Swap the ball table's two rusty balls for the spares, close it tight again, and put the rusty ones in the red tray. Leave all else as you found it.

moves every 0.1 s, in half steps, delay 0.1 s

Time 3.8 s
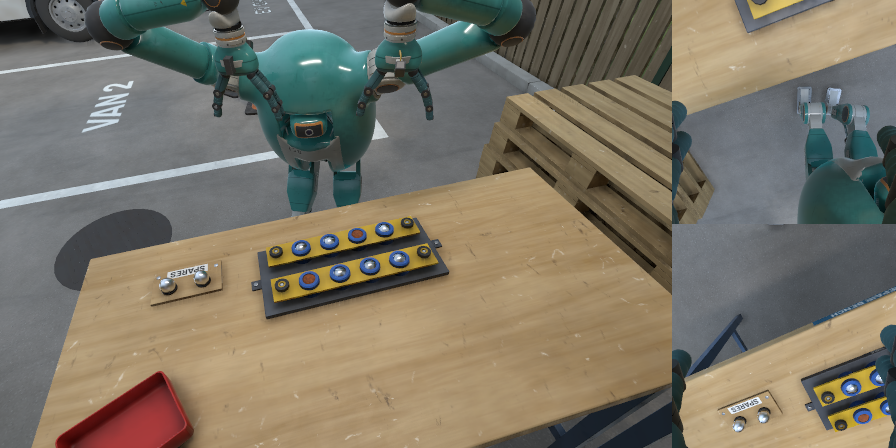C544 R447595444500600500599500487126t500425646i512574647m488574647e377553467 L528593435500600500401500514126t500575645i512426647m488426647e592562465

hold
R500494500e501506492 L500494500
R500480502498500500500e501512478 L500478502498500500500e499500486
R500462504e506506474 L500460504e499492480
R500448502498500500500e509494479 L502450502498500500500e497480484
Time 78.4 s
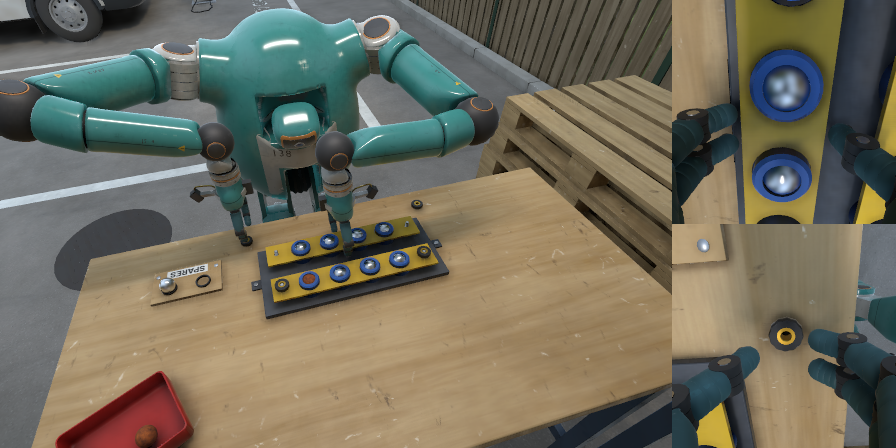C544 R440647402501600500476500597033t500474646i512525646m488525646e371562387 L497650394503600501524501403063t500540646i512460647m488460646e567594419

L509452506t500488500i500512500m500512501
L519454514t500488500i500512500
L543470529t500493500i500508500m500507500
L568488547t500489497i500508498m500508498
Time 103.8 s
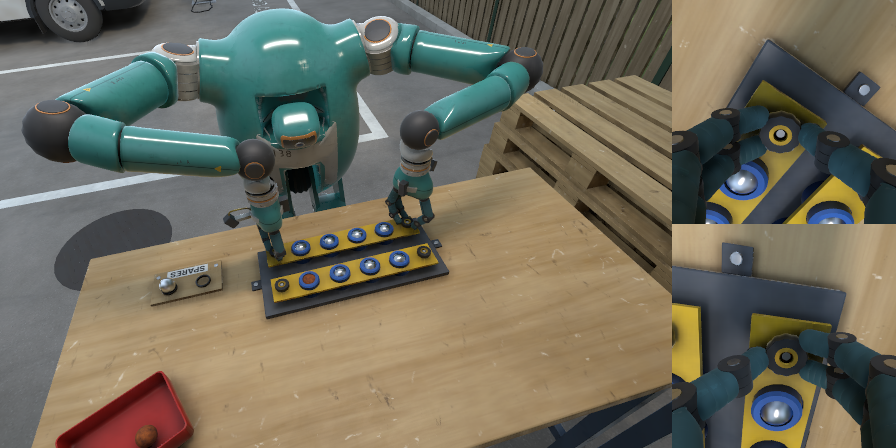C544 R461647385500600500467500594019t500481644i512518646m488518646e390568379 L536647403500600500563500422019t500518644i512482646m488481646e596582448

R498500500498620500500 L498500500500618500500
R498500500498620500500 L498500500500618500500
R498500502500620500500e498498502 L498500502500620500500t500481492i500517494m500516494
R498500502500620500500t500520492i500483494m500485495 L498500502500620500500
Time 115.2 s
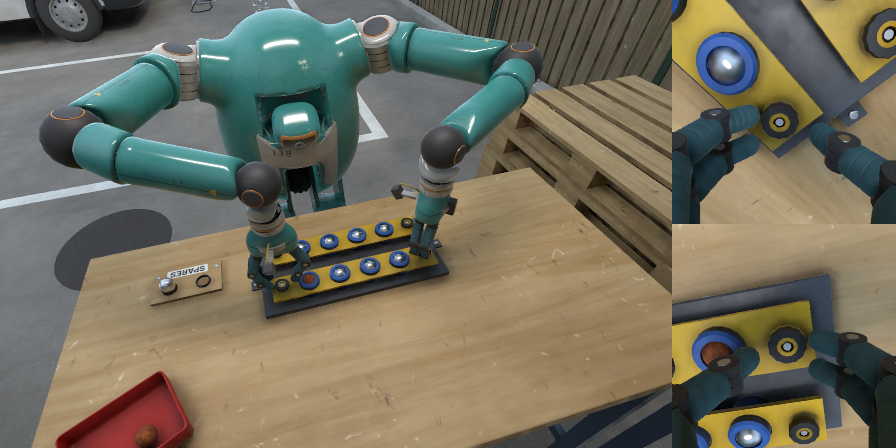C544 R468645363500600500401500488034t500474645i512525646m488525646e396570378 L542644381500600500552500585034t500526645i512475646m488475647e590577439

R500510500m500495500 L500510500i500504500m500505500
Rt500504500i500495500m500495500 L500502500t500495500i500504500m500505500
Rt500503499i500497499m500498499 Lt500497499i500502499m500503499
Rt500513495i500490497m500491497 Lt500487495i500510497m500510496
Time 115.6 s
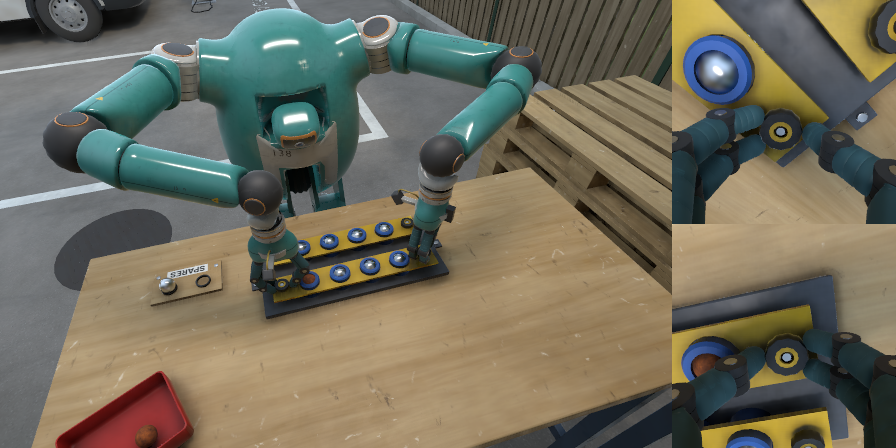C544 R468648363500600500401500490024t500479645i512520647m488520647e396572378 L541647381500600500555500583024t500521645i512479647m488480647e590578438

Rt500522490i500483493m500484494 Lt500479490i500517494m500517493
R502500502500492500500t500523489i500481493m500483494 L500500502500492500500t500476489i500519493m500519492
R500500502500450500500t500523489i500480492m500483493 L500498502500450500500t500476488i500521492m500521492
R499498504500406500500t500524489m500482493e498498500 L498498502500406500500e500494498
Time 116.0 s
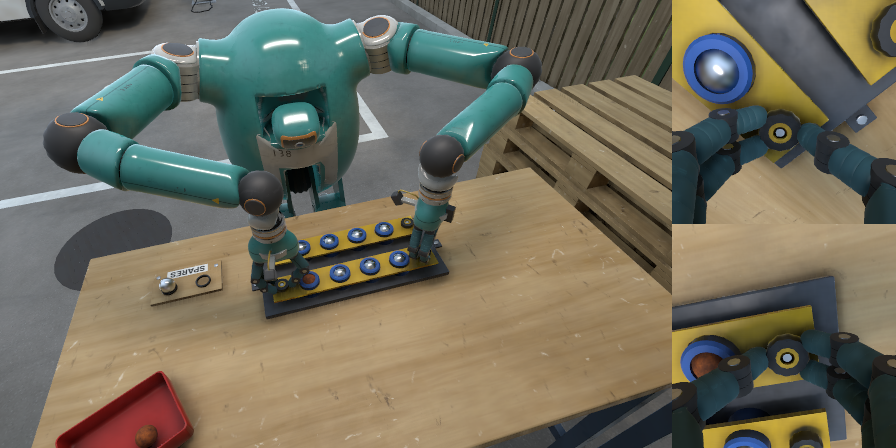C544 R468648363500600500401500483020t500482644i512519646m488518646e396572378 L541647381500600500549500587020t500518644i512481646m488482646e590579439

R499498504500384500500 L498498500500384500500
R499498504502380500500t500523489 L498498500500380500500t500477489i500520492m500520492
R498498502502380498500e498500502 L498498500500380500500
R498498502502380498500 L498498500500380500500t500478490i500518493m500519493
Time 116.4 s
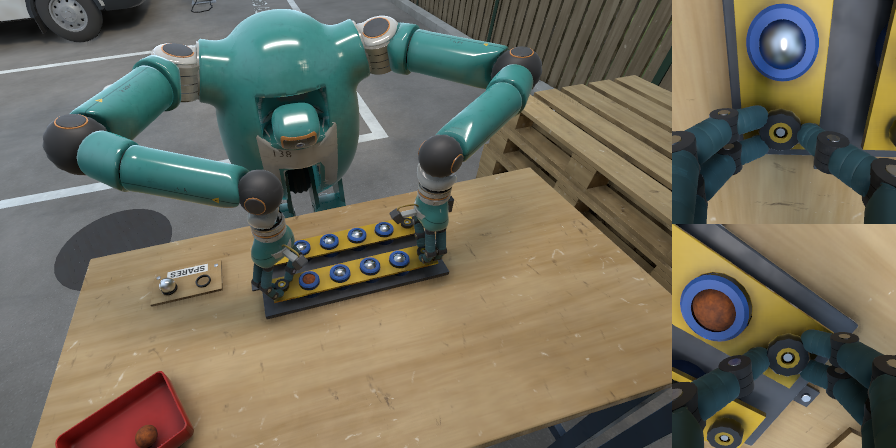C544 R467648363500600500447500415019t500482644i512519646m488518646e395573377 L541647381500600500468500595019t500518644i512481646m488482646e590578438

R498498502500380500500 L498498498500380500500
R500500502500378500500e498500500 L498498498500380500500
R500498502502378500500 L500498498500378500500
R500498502502380500500 L501498496500378500500t500479490i500517494m500517493
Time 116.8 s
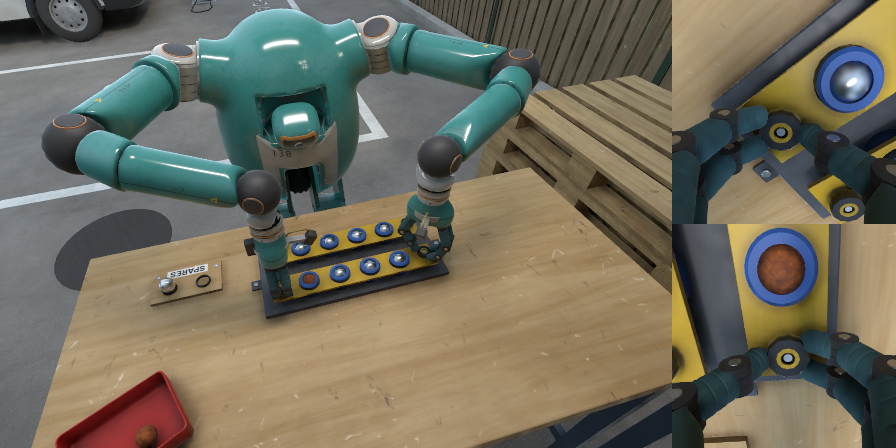C544 R467648363500600500534500406019t500482644i512519646m488518646e395573378 L540647381500600500406500534019t500518644i512481646m488482646e589579438

R500498502502380500500e500500500 L501498496500380498500e498496498
R500498502502380500500 L503498496498380498500t500480491i500516494m500517494
R500498500502380500500 L503498496498380500500
R500498500502380500500e502500500 L505498497498380500500m500516494
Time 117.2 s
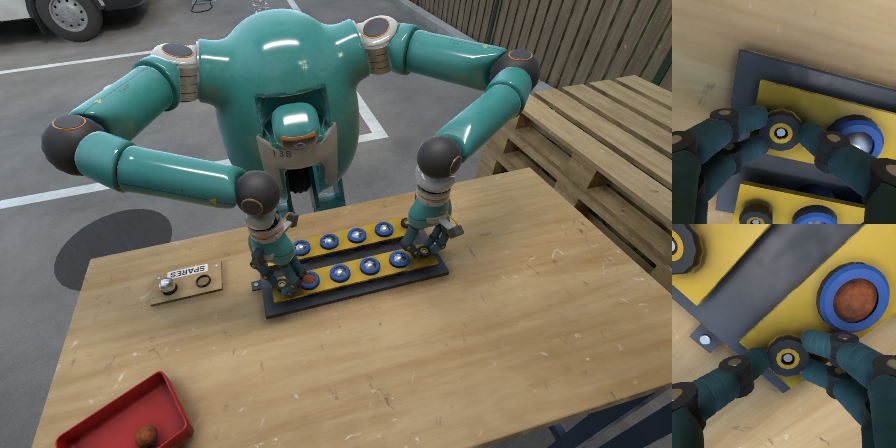C544 R466648363500600500595500468019t500482644i512519646m488518646e395573378 L540647380500600500415501447020t500518644i512481646m488482646e589579437

R502498502502380500500 L504498499500380500500
R502498502502380500500 L504498499500380500500
R502498502500378500500e502498498 L504500499500380500500t500481492i500515495
R502498502500378500500 L506498501500378500500e502496502
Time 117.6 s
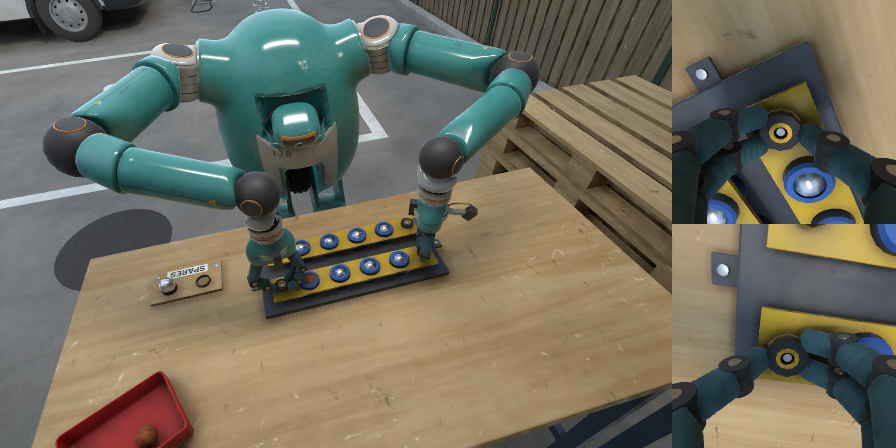C544 R467648362500600500584500554019t500482644i512519646m488518646e395574378 L541647380500600501488501401020t500518644i512481646m488482646e589580438

R502498502500380502500 L506498501500378500500
R502498502502380502500 L506500501500380498500
R502498502502380500500 L504500503500380498500t500482492m500515494
R501500504500380500500e500498500 L504498503500380500500t500483493i500515495
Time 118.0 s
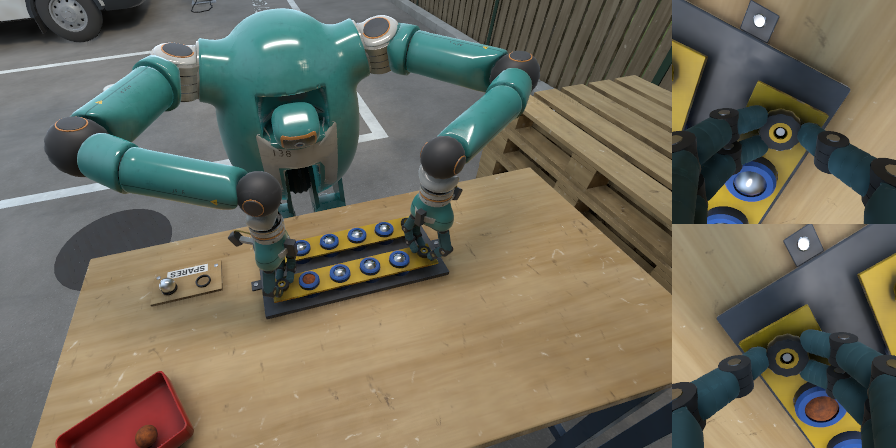C544 R467648362500600500511500599019t500482644i512519646m488518646e395574378 L541647380499600501570501428020t500518644i512481646m488482646e589580438

R501498504500380500500 L504498503498380500500i500514495
R501498504500380500500t500517493i500486495m500487495 L503500505500380498500t500487495i500511496m500511496
R501500504500380500500t500506498i500495499m500496499 L501498504500378500500t500496499i500504499m500504499e502496500
R499498504500388500500t500499500i500501500m500501500e500496498 L501498504500388500500t500501500i500499500m500499500
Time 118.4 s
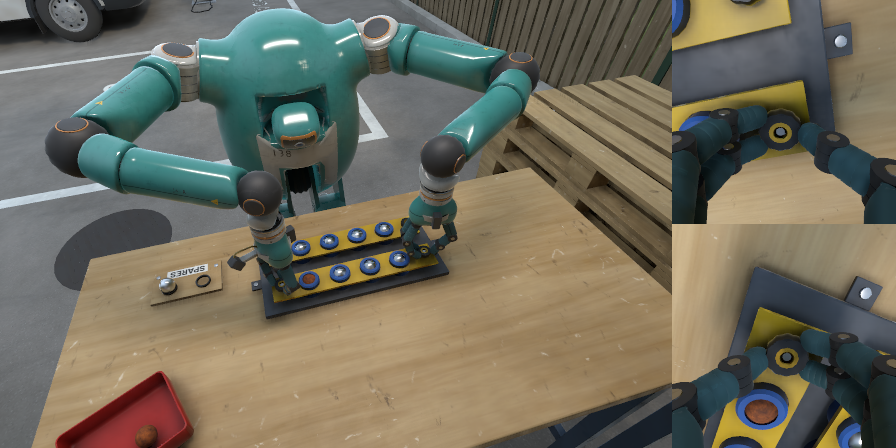C544 R468648362500600500429501571020t500481645i512519646m488518646e395574378 L542646380500600500599500510020t500518645i512481646m488482646e590581439

R500498502500428502500t500498500i500502500m500502500 L502500502500430500500t500502500i500498500m500498500
Rt500498500i500503500m500503500 L500500502500474500500t500503500i500497500m500497500
R500500500500496500500 L500500500
R500500500m500502500 L500500500
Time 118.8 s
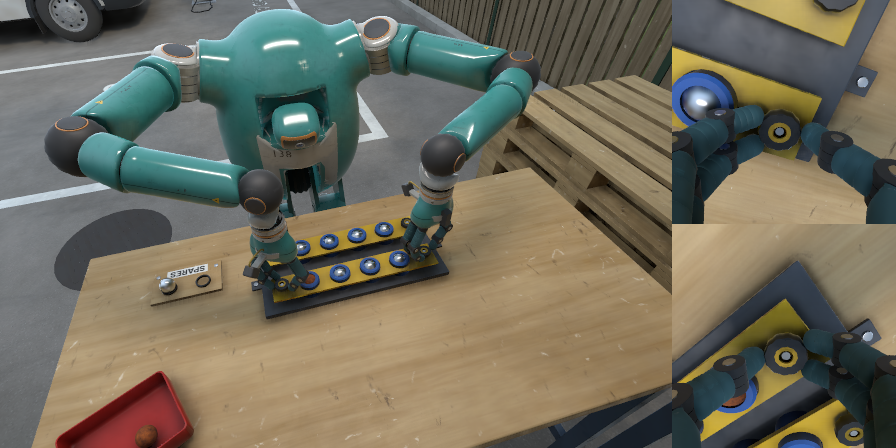C544 R468647363500600500406500534026t500478645i512522646m488520646e395574377 L542646381500600500586501551026t500521645i512478647m488478647e590581439

R500500500500508500500 L500500500500508500500
R500496498500550500500 L500498500500550500500
R500492498500594500500 L500494498500596500500t500501500m500499500
R498492498500616500500t500499500m500501500e500492502 L498492498500616500500t500502500
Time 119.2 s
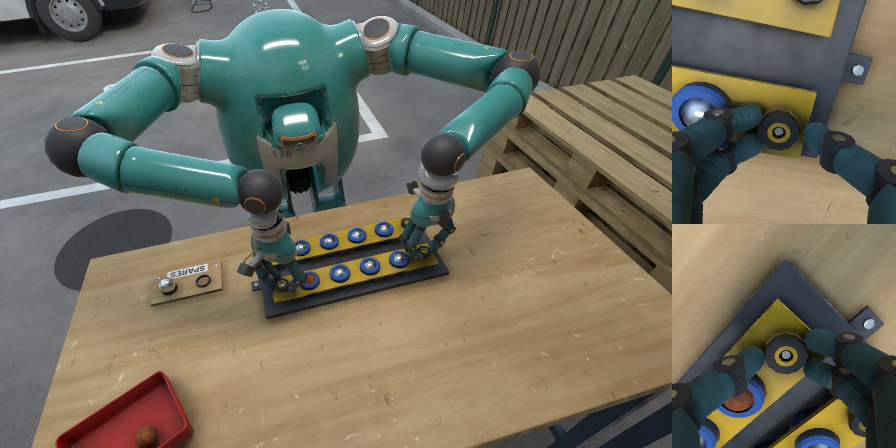C544 R468647363500600500418500557027t500478645i512522646m488521646e395574377 L542646381500600500596501528028t500522645i512477647m488477647e590581439

R498492498498620500500t500498500i500501500m500502500e500490502 L498494498500620498500
R498494500498620500500e498492502 L498496498500620498500m500499500
R498500502500620500500 L500500498502620500500t500501500i500499500
R498500500500620500500i500501500 L500500498500620500500
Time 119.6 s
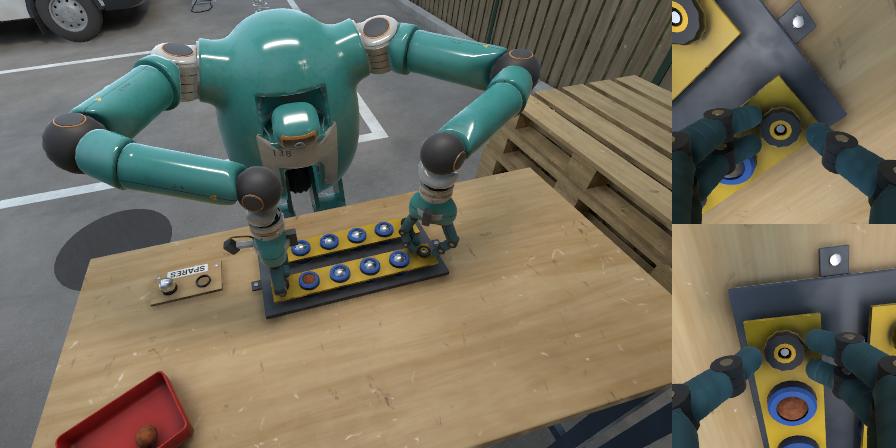C544 R467646362500600500492500600030t500476645i512523646m488523646e395572378 L541645380500600500582500443030t500524645i512477647m488476647e589580438

R498500500500620500500t500499500e498496500 L498500498500620500500
R498500502498618500500 L498500500500620500500
R498498502498620500500 L498500500500620500500
R498498502500620500500e500496502 L498498500500620500500
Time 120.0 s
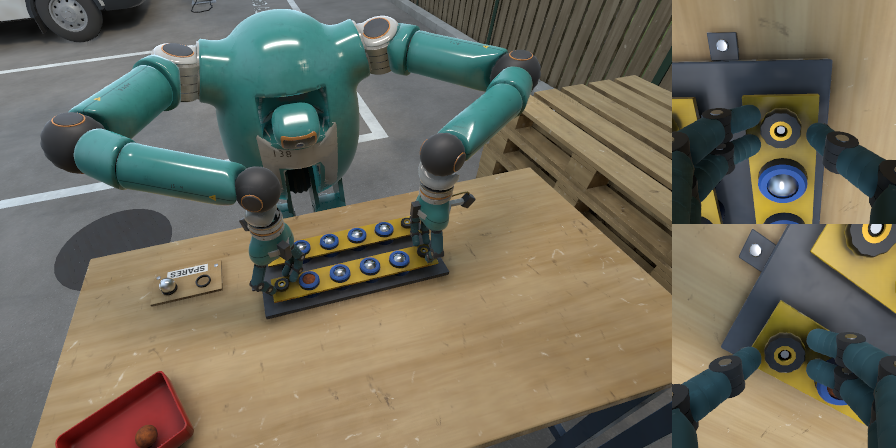C544 R467646363500600499572500569031t500475645i512524646m488523646e395572378 L541645380500600500506500400032t500524645i512476647m488476647e589580438

R500500502500620500500 L498500502500620500500
R502500502500620500500 L498500502500620500500
R500502502500620500500e500498498 L498502502500620500500
R500500500498620500500 L498498502500620500500e500492498
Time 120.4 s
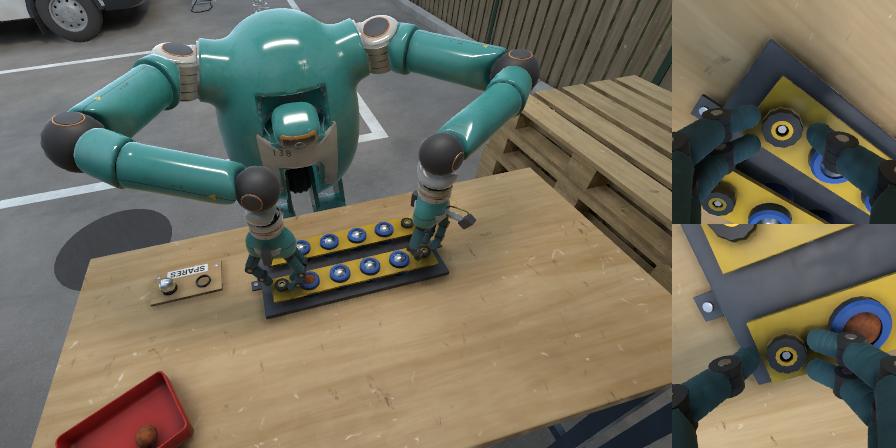C544 R467646363500600500599500486031t500475645i512524646m488523646e395572378 L541645380500600500426500433032t500524645i512476647m488476647e589579438

R502500502498620500500 L500498502500620500500
R502498502500620500500 L500498502500620500500
R502500502500620500500e502496500 L499502504502620500500
R502500500498620500500 L502500502500622500500
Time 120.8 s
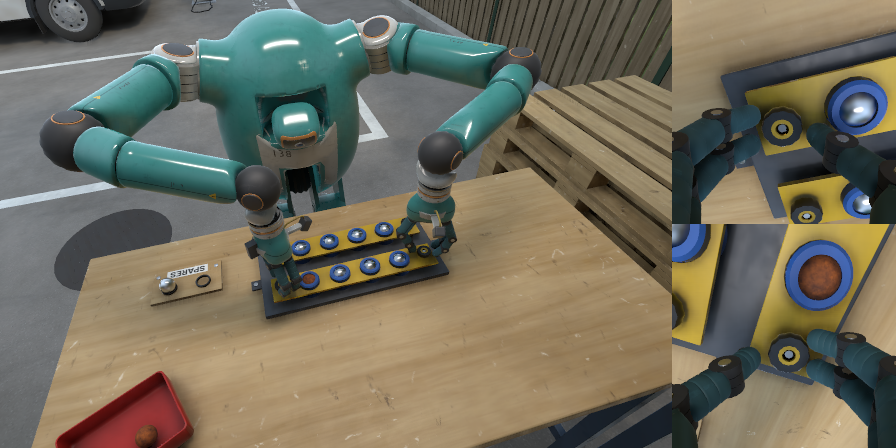C544 R467646364500600501551501414031t500475645i512524646m488523646e395571378 L541645381500600500401500516032t500524645i512476647m488476647e589578438

R502500500498618500500 L502500502500620500500
R502504500500620500500e504498499 L502506502500620500500
R502508498500618500500t500503500i500496500m500497500 L502508500500618500500t500497500i500504500m500505500
R502508498498610500500t500504500 L502508500500612500500t500496500i500505500
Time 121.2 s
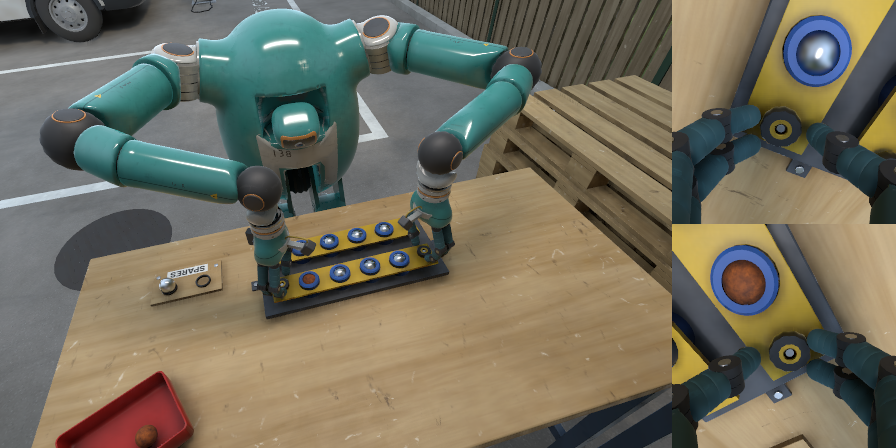C544 R467646363500600500465500406031t500475645i512524646m488523646e395571378 L541646381500600500451500587031t500524645i512476647m488476647e589579438

R502506498498596500500i500496500m500496500 L502506500500596500500i500505500m500506500
R502504500500558500500t500504500i500501500m500501500e502496500 L500504500500558500500i500501500m500501500
Rt500503499i500497499m500498499 Lt500492498i500507498m500507498
R500500502500504500500t500513495i500488496m500489497 Lt500481492i500516494m500515494
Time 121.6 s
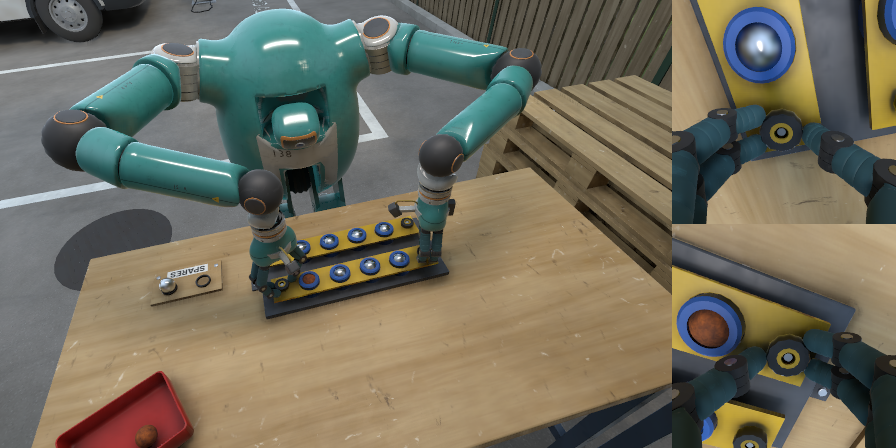C544 R468647363500600500421500439025t500480645i512522647m488522646e396571377 L541647381500600499505501600024t500521645i512479647m488480647e590579438

R500500500t500523489i500479492m500481493 Lt500473486i500522490m500523490
Rt500522489m500481493 Lt500477488i500519492m500520491
R500498502500490500500t500521490m500484494 L500498500500492500500t500478490i500519493m500520492
R500498502500450500500t500520491i500482494 L500498500500452500500e498492498
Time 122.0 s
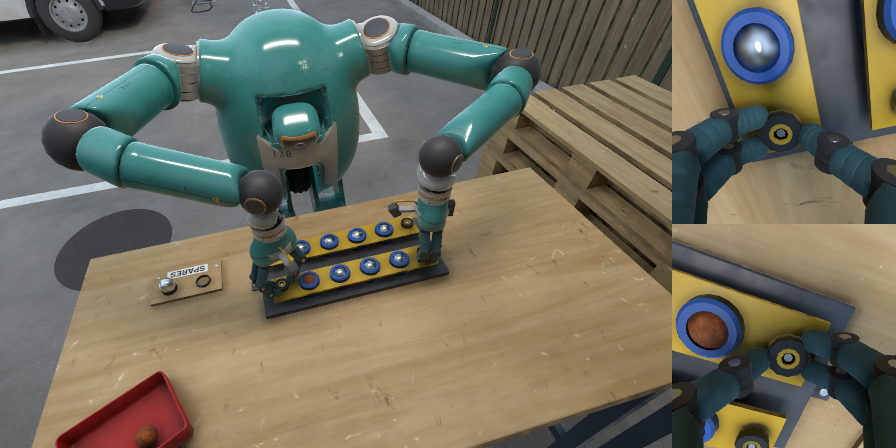C544 R468648363500600500421500439020t500482644i512520646m488519645e396571377 L541647381500600500505500600019t500518644i512481646m488482646e590579438

R500498502500406500500m500485495 L498498500500408500500
R498498502502384500500t500519492 L498498500500386500500
R498498502502382500500e498500502 L498498500500382500500
R498498502502382500500t500518492i500483494m500485495 L498498498500380500500i500518493m500519493
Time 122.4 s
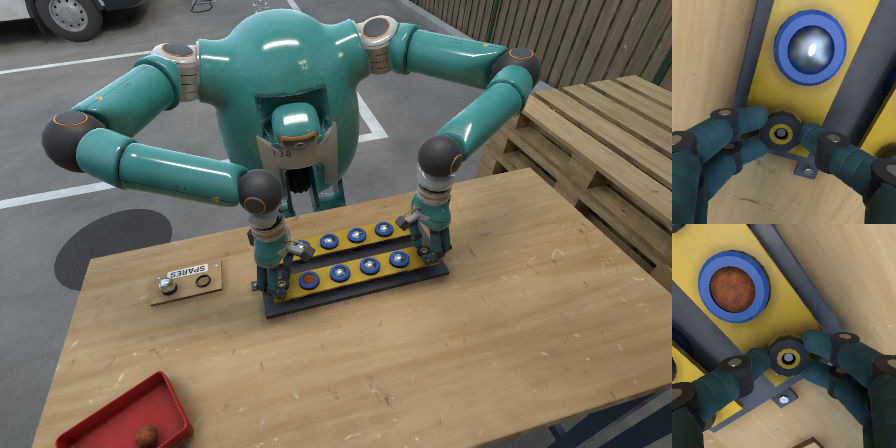C544 R467648363500600500477500403020t500482644i512520646m488519645e396572377 L541647381500600500441500581019t500518644i512482646m488482646e589579438

R498498500502382498500m500486495 L498498498500380500500
R500500500502380498500m500485494e498502500 L498498498500380500500t500479491i500517494m500518493
R500498500500380500500t500521490i500481493m500483494 L500498498500382500500
R500498500500380500500t500517492i500484494m500486495 L501498496498382500500t500480491i500516494m500517493
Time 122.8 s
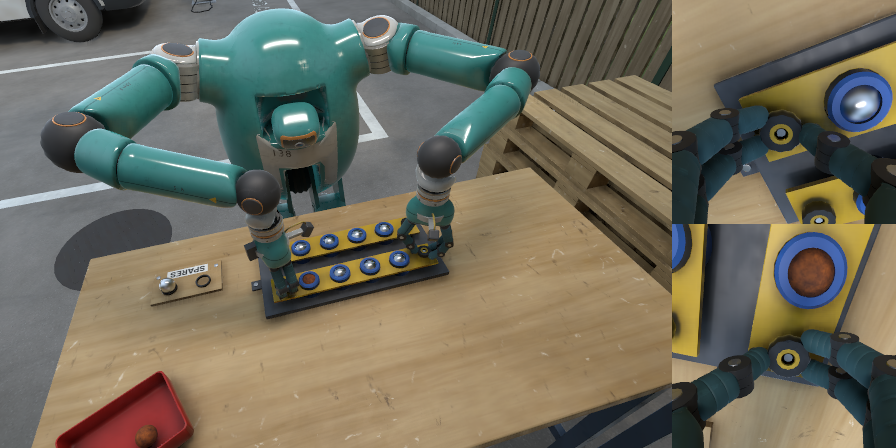C544 R467647363500600500561500421020t500482644i512519646m488519645e395572378 L540647381500600500400500505020t500518644i512482646m488482646e589580438

R500498500502380500500t500520491i500482493m500484494 L501498496498380500500m500517494e500496500
R500498500502380500500t500522489i500480492m500482493 L502498498500380500500t500481492i500515495
R502500500502380500500t500523488i500479491e502496500 L503498496500382500500m500516494
R502498500500382500500 L503498496500382500500t500482492
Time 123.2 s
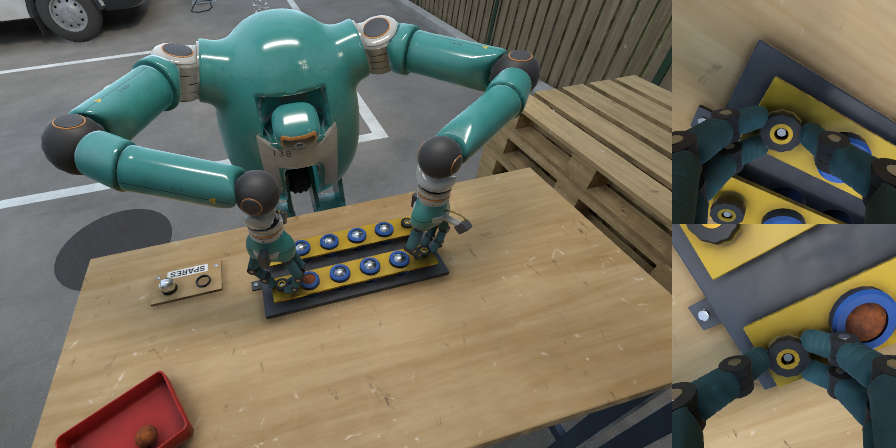C544 R466647363500600500600500498019t500482644i512519646m488519645e394573378 L541647380500600500433500426020t500519644i512482646m488482646e589580438

R502498500500382500500i500480492 L504498499498380500500t500482493i500515495
R502498500502380500500 L504498499498380500500
R504498501502380502500e504498499 L504498499500380500500t500483493i500514495m500515494
R504498503500380500500 L504498501500382500500t500484493
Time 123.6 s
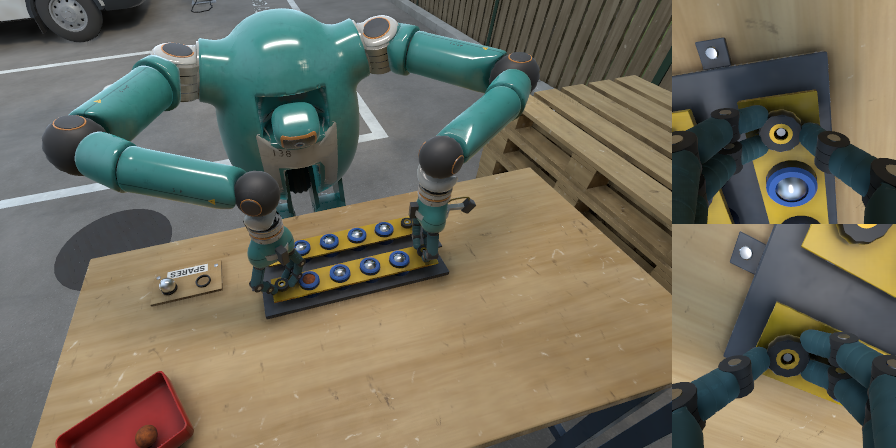C544 R467647362500600500565500576019t500482644i512519646m488518645e395573378 L541647380500600500515500401020t500518645i512481646m488482646e589581438

R504498503500380500500 L506498501500380500500i500513495m500514495e502496502
R504498503500380500500 L504498501500380500500t500485494
R504498503500380500500e504498499 L504498503500382500500
R502498502500380500500 L504498503500380498500
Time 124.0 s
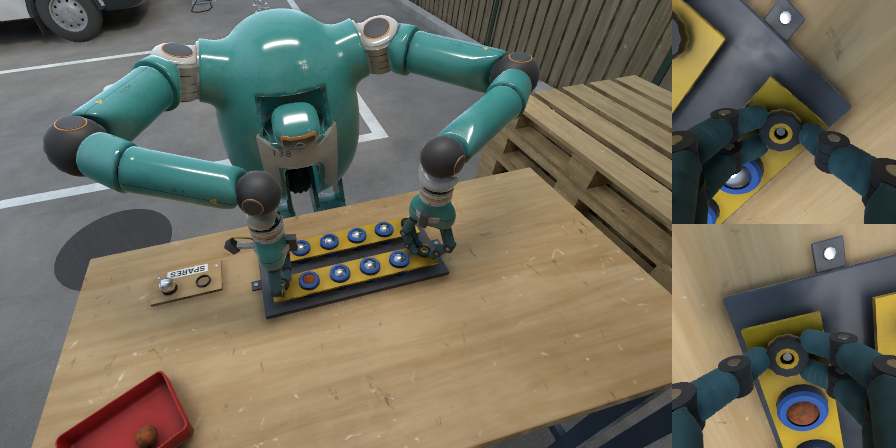C544 R467647362500600500482500598019t500482644i512519646m488518645e395574378 L541647380499600500586500449020t500519645i512481646m488482646e589581438

R501498504500380500500t500518492i500485495m500487495 L504498503500380498500t500489496i500510497m500510497
R501498504500380500500t500506498i500495499m500495499e502498500 L501498504500380500500t500496499i500503499m500504499
R501498504500390502500t500499500i500501500m500501500 L501498504500390500500t500501500i500499500m500499500
R502498502500430502500t500498500i500502500m500502500 L502500502500430500500t500502500i500498500m500498500
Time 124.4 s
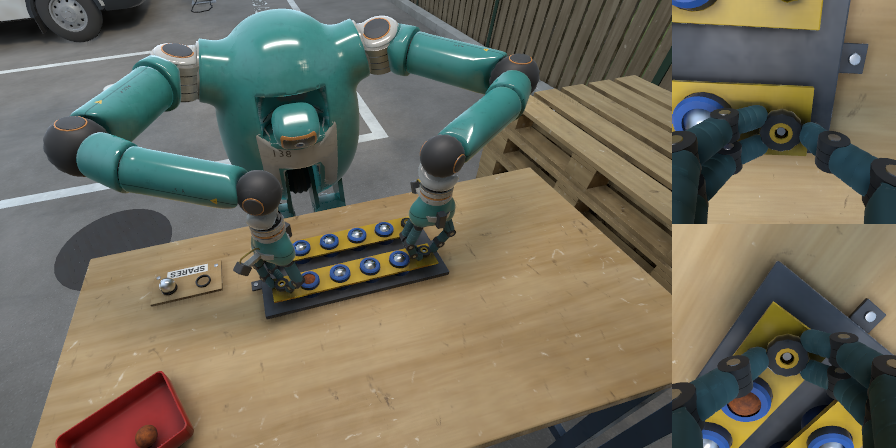C544 R468647362501600500413501549021t500481644i512519646m488519646e395574378 L541646380500600500594500534022t500519645i512480647m488481647e590582439

R502500502500474500500t500498500i500502500m500503500 L500500502500474500500t500503500i500497500m500497500
Lt500503500
Li500498500
R498500500500508500500i500500499 L500500500500510500500
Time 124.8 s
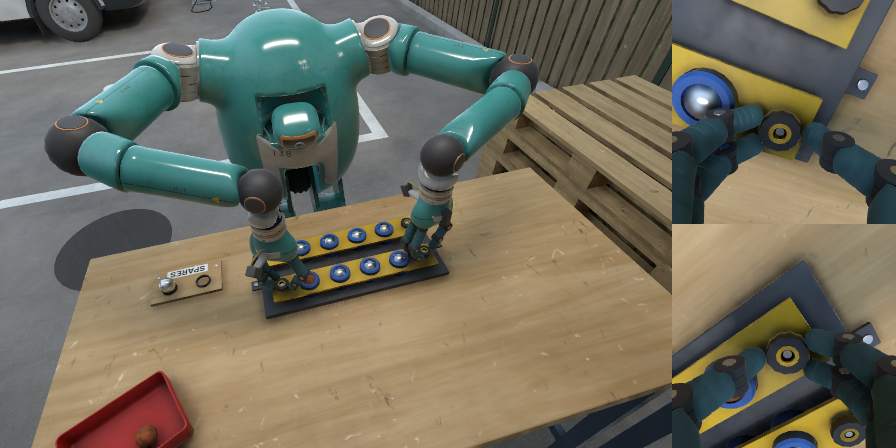C544 R468647363500600500404500529026t500479644i512522647m488521646e395574378 L542646381500600500585500553028t500522645i512477647m488478647e590582439

R498496500500550500500 L500496500500550500500t500501500m500498500
R498494498500596500500 L500492498500594500500t500501500
R498492498500616500500e500490500 L500490498500616500500e500486498
R498494500500620500500e500488500 L500494498500618500500t500501501
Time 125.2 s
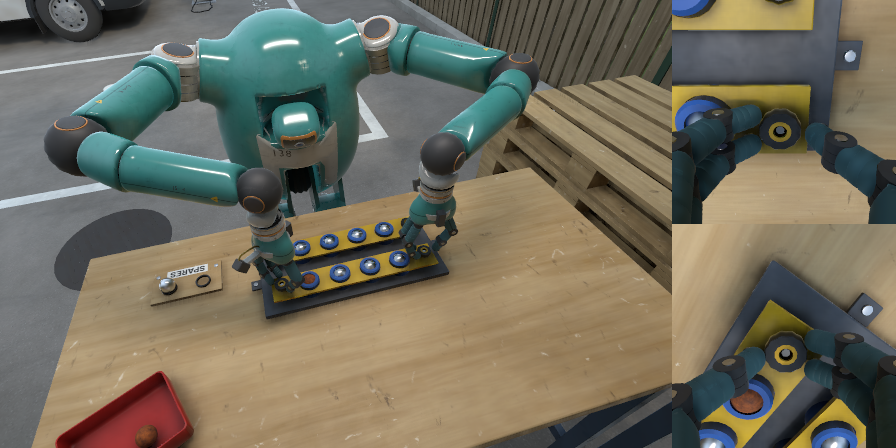C544 R468646363500600500428500570027t500478645i512522646m488522646e395574378 L542645381500600500600500509030t500524645i512477647m488476647e590582439

R498494500500620500500 L498496498500620500500
R498498500500620500500 L498498498500620500500t500501500
R496500499500620500500e500496500 L498500498500620500500
R498500500500620500500t500499500i500501501 L498500498500620500500
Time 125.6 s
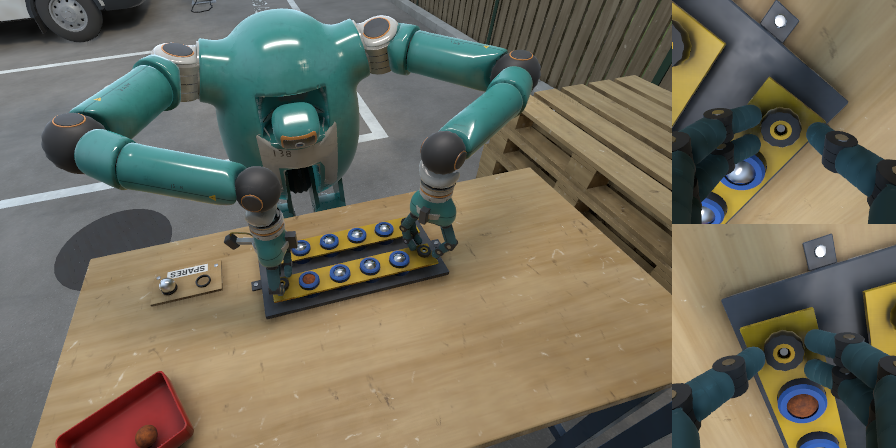C544 R467646363500600500509500600027t500478645i512522646m488522646e395572378 L541645380500600500569500428031t500525646i512477647m488476647e589580438

R498498502498620500500 L498500500500620500500
R498500502498620500500t500498500m500501500e500494500 L498500500500620500500
R498500502500620500500m500502500 L498500500500620500500
R500500502500620500500t500498501i500501500m500502501 L498498502500620500500
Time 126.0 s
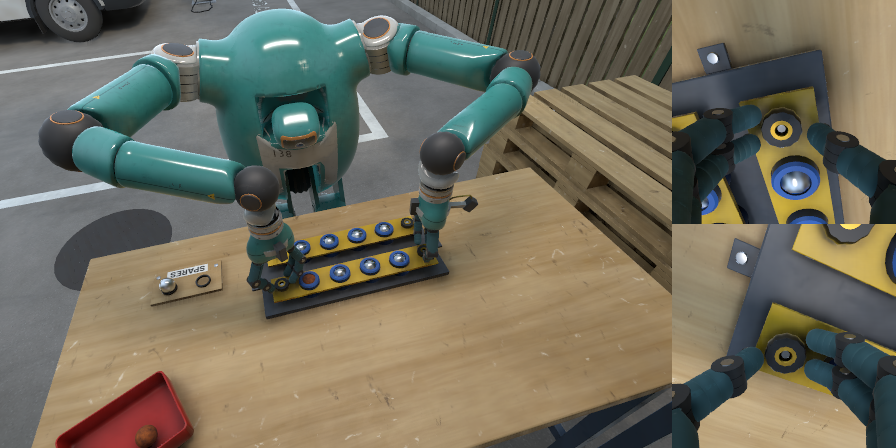C544 R467646363500600500583500555029t500477645i512523647m488522646e394571378 L541645380500600500487500401032t500525645i512477647m488476647e589580438

R500500502500622500500 L498498502500620500500
R502500502500620500500e502494500 L498500502500618500500e500492500
R502500502500620500500 L498500502500620500500
R502498502498620500500 L500500502500620500500
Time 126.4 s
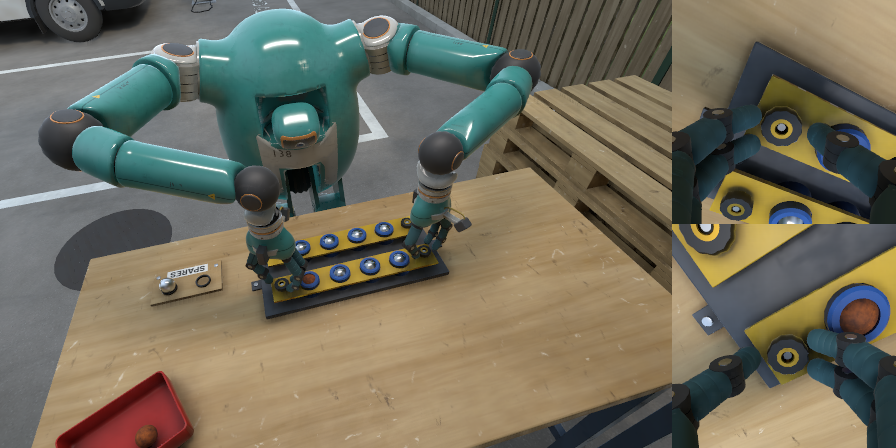C544 R467646363500600500595500469032t500475645i512524647m488524647e395571378 L540645380500600500415500448032t500525645i512477647m488476647e589579438

R502500502498620500500e502494500 L502500502500618500500
R502500500500620500500 L502500502500618500500
R502500500500620500500 L500500502500620500500
R502502500500620500500e502496500 L500502502500620500500
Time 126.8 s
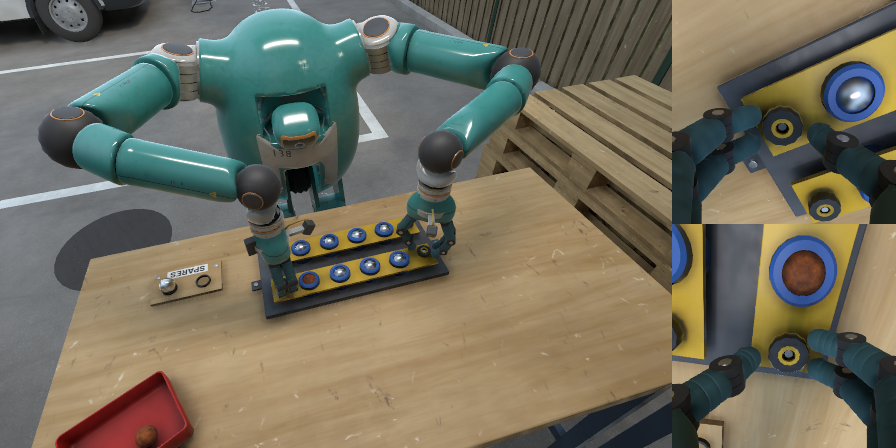C544 R467645364500600500535500406032t500475646i512524647m488524647e395570378 L541645381500600500406500534032t500525645i512477647m488476647e589579438

R502502500498620500500 L502502502500620500500
R502506498498620500500t500504500i500496500m500495500 L504506503500618500500t500496500i500505500m500506499
R502510500500616500500t500505500i500495500e504500499 L502510500502614500500t500495500
R502508498500604500500t500505500i500495500m500494500e504496499 L502508498500604500500i500505500m500506500
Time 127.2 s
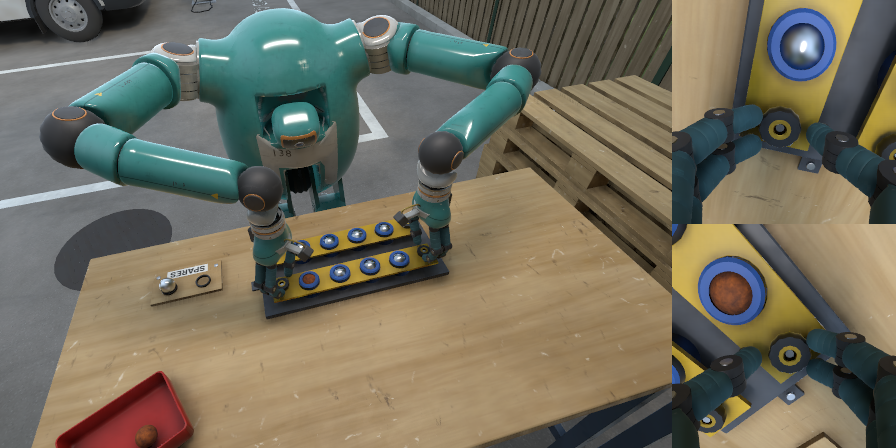C544 R467647363500600500449500414029t500477646i512523647m488522647e396570378 L541646381500600500466500594028t500523645i512478647m488478647e590579439

R502504500500564500500t500503499i500498499m500497499 L500504500500566500500t500498499i500503499m500502499
Rt500512495i500491497m500490496 L500500502500524500500t500489496i500510497m500509497
R500498502500504500500t500520491i500484494m500483493 Lt500480491i500517493m500515494
Rt500521490i500482493m500482492 Lt500478490i500519492m500518493
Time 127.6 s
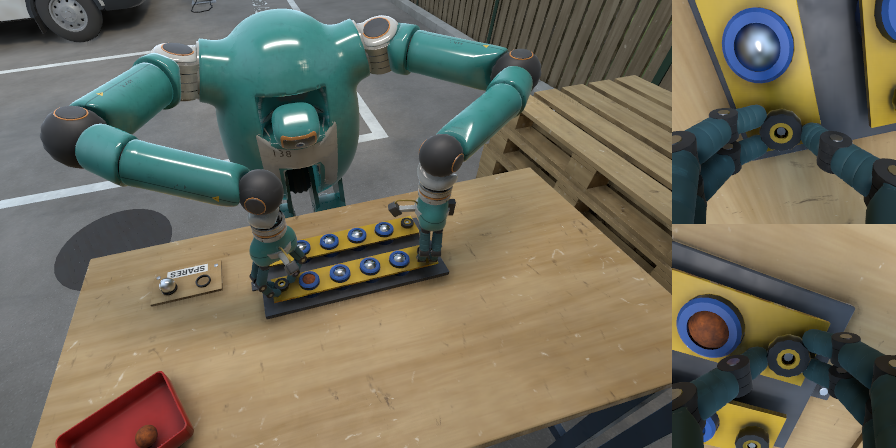C544 R468647363500600500420500440021t500482644i512520646m488520646e397569378 L541646381500600500506500600021t500519645i512480647m488482646e590579438

R500498502t500521490i500481493m500481493 Lt500478490i500520492m500519493
Rt500523489i500480492m500480492 Lm500518493
Rm500479492 L500498502i500519493
R500498502500472500500i500480492 L500498502500474500500t500479491
R499498504500426500500m500480492 L498498502500426500500
R499498504500394500500 L498498502500394500500e498496498
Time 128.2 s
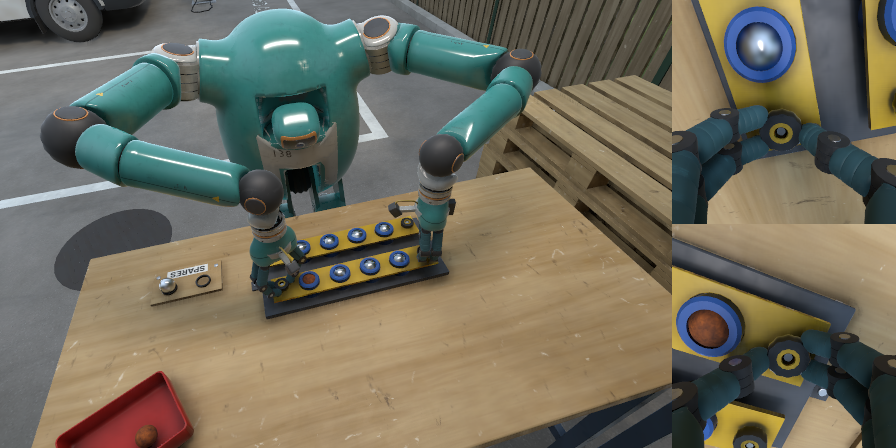C544 R468648363500600500425500434019t500482644i512519646m488519646e396570378 L541647381500600500498500600020t500518644i512481646m488482646e590580439

R497498504502382500500 L498498500500384500500t500480491i500518493m500517493
R498498502502380500500e498500502 L498498500500380500500
R498498502502380500500t500522490i500480493m500481493 L498498500500380500500t500480492i500517494m500516494
R500498502502380500500 L498498498500382500500
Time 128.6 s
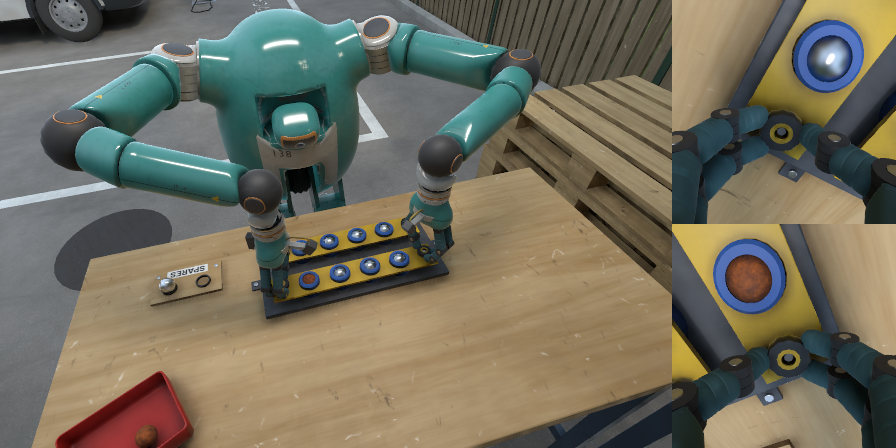C544 R467647363500600500498500400019t500483644i512519646m488519646e396571378 L541646381500600500424500566020t500519644i512482646m488483646e589579438

R500498502502380498500e498500500 L498498498500380500500
R500498500502380498500t500521491i500481493 L500498498498380500500t500481492i500516494
R500498500500380500500t500520491i500482493m500481493 L500498498498380500500m500515494
R500498500500380500500m500482493 L502498498500380500500t500482493i500515495m500515495
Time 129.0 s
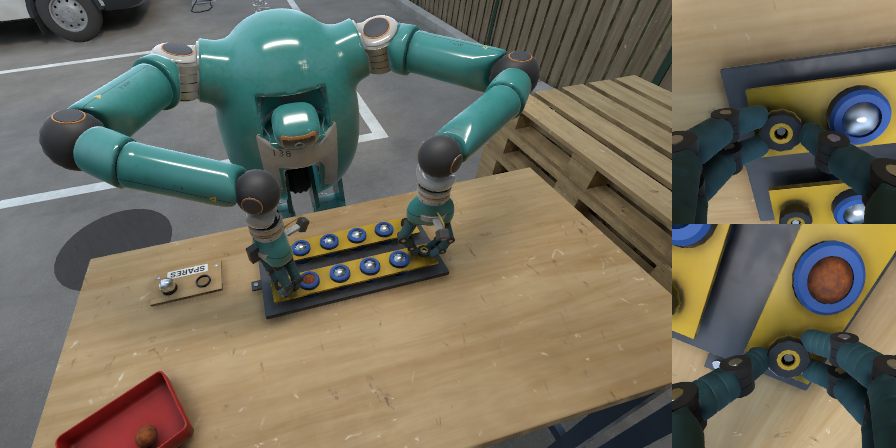C544 R467647363500600500576500436019t500482644i512519646m488519646e395571378 L540646381500600500401500483020t500519645i512481646m488482646e589580438

R500498500502380500500t500519491i500484494m500483494e500498500 L503498496500380500500t500483493m500514495e498496498
R502498500502380500500t500519492m500484494 L503498496500382500500
R502498500500380500500t500518492i500485494 L504498499500382500500t500484493i500514495
R502498500500380500500 L504498499500380500500t500485494m500513495
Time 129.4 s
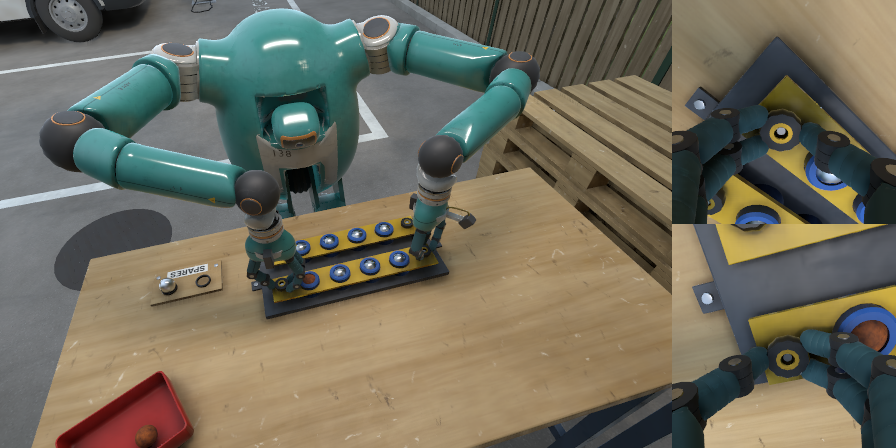C544 R466647362500600500598500519020t500482645i512519646m488519646e395572378 L541646380500600500451500413020t500519645i512481647m488482646e589581438

R502498502502380500500i500485495m500485495e502498498 L504498499500380498500i500513495
R502498502502380500500 L504498501500380498500
R502498502500380500500 L506498501498380500500
R502498502500382500500e502500500 L505498503498382500500t500486494e503496505
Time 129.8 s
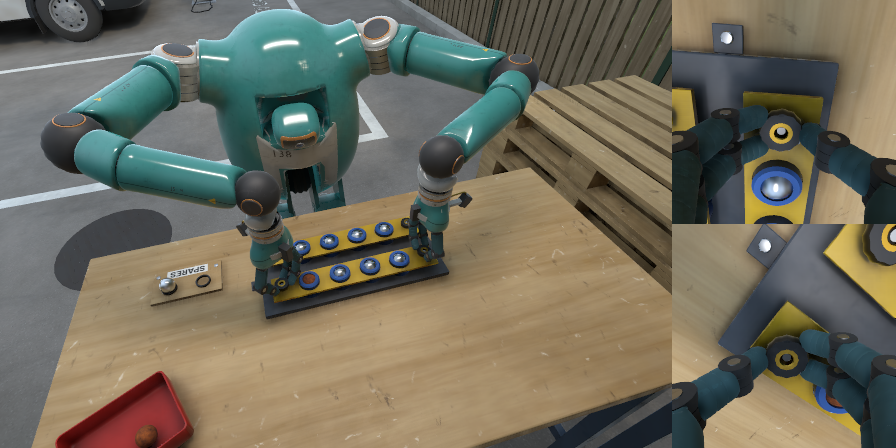C544 R467647362500600500547500588020t500481645i512518646m488518646e395572378 L541646380500600500537500407020t500519645i512481647m488482646e589582438

R504498503500380500500 L504498503500382500500
R504498503500380500500t500518493i500487495m500487495 L504498503500380500500
R502498502500380500500t500517493e502498500 L503498505500380500500
R501498504500380500500t500509497i500493498m500493498 L503498505500380500500t500492497i500507498m500507498
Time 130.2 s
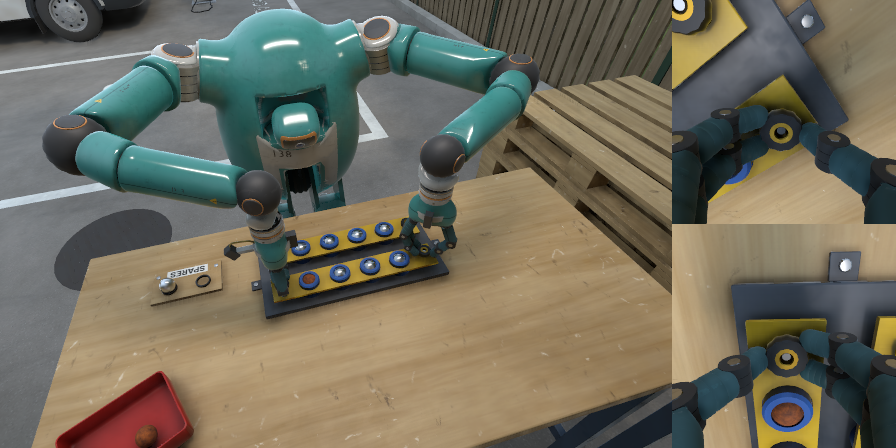C544 R467647362500600500461500592020t500481645i512518646m488518646e395573378 L541646380500600500595500470020t500519645i512481647m488482646e590582438

R501498504500380500500t500501500i500499500m500499500 L501500504500382500500t500499500i500501500m500501500
R501498504502408500500t500499500i500501500m500502500 L501500504500408500500t500502500i500499500m500499500
R502500502500454500500t500498500i500503500m500503500 L501500504500454500500t500503500i500498500m500498500
Rt500497499i500503499m500504499 L502500502t500503500i500497500m500497500
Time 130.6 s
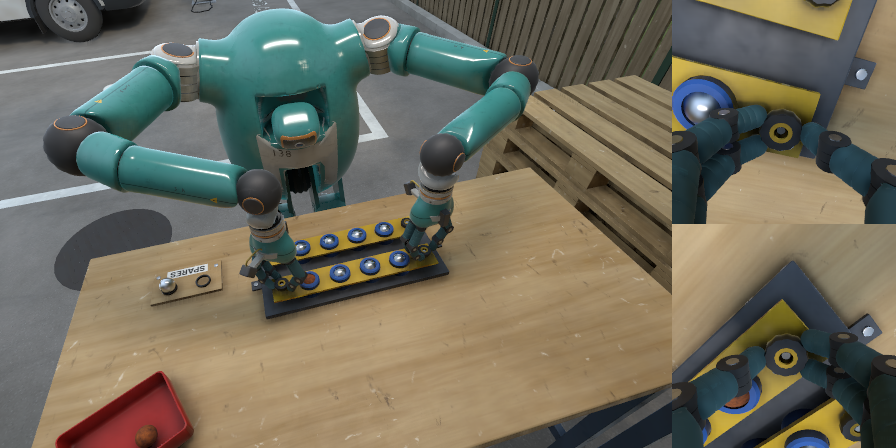C544 R468647363500600500406500535023t500479645i512520647m488519647e395573378 L541646381500600499587500548023t500520645i512480647m488480647e590583439

Rm500503500
L500500500i500498499m500499499
R500498498500528502500i500501500 L500498500502526500500
R498492498500574502500m500501500e504488499 L500494498502574500500e499488496
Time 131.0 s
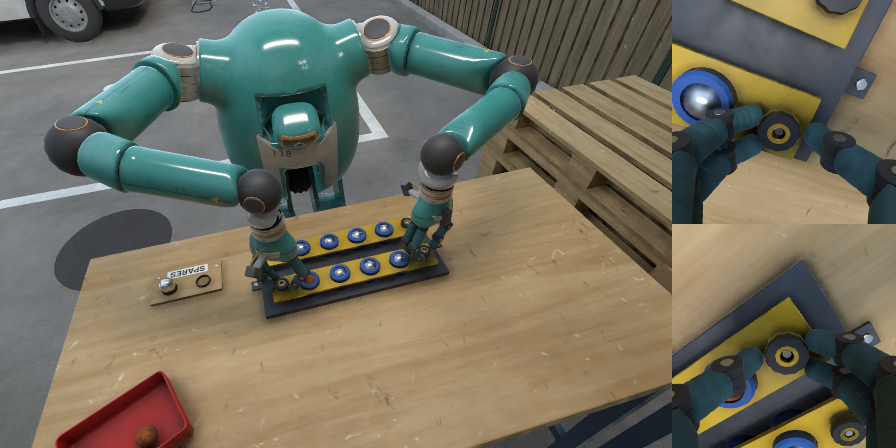C544 R468647363501600500404501530029t500477645i512523646m488522646e395574378 L542646381500600500585500553028t500523645i512477647m488477647e590583439

R498490498500608500500t500499501m500501500e502486500 L501492496500608500500
R498490498500618500500i500501501e498490502 L500492498500618500500
R498494500500620500500m500501500e498494502 L498494498500620500500
R498498500500620500500 L498498498500620500500t500501500m500499500
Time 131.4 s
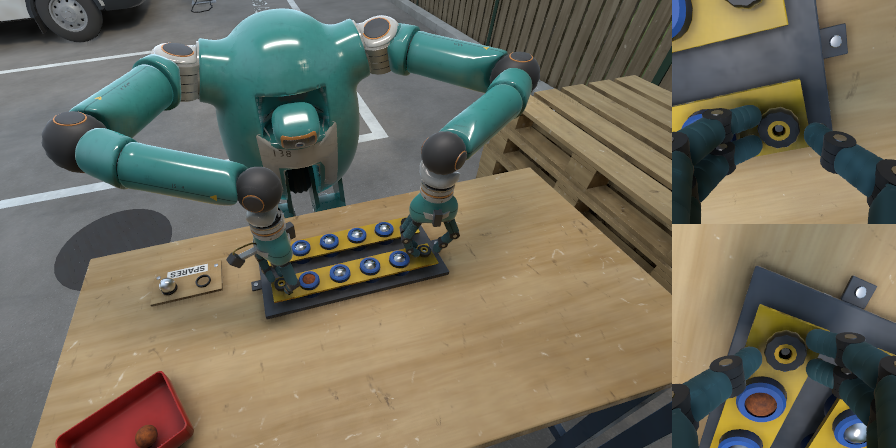C544 R467645362500600500446500584030t500476645i512523646m488523646e395572378 L542645380500600500599500487029t500523645i512476646m488477646e590581439

R498500500498620500500 L498498498500620500500t500502500
R498500500498620500500e498494500 L498500498500620500500
R498500500500620500500 L498500500500620500500
R498498502500620500500 L498500500500620500500
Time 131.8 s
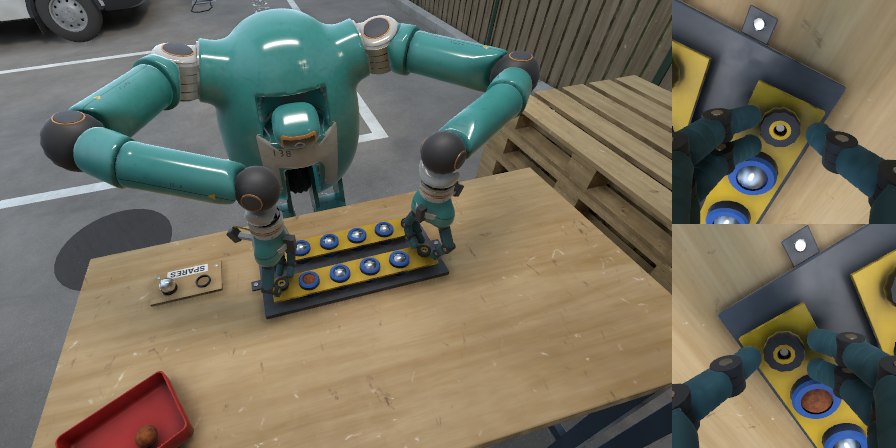C544 R467645362500600500532500595031t500475645i512524647m488524646e395571378 L541644380500600500552500414031t500524645i512476646m488477646e589580438

R498498502500620500500e500494502 L498498500500618500500
R498500502500620500500 L498498500500620500500m500500501
R500500502500620500500 L498500502500620500500
R502502502500620500500e502496498 L498502502500620500500
